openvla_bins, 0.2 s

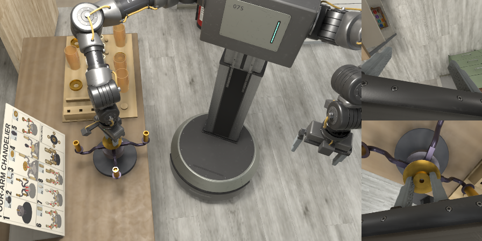R -257 70 1372, -7 53 85, -73 -61 32, 31. L 387 96 1061, -6 53 85, 94 32 -13, 110. Base. Camera 1369, 6 -53 -85

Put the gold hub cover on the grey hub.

128 129 130 128 128 128 47 128 128 128 128 128 128 255 128 128 128
